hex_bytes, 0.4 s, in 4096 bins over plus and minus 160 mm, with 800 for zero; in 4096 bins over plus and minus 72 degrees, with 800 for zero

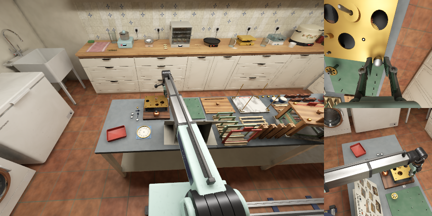R 35 791 898, 0 100 0, -25 0 97, 31. Base. Head -2 48. Camera 900, 0 74 67, 100 0 0

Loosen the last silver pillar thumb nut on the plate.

8008008008037FFA6DFFC800800800800800
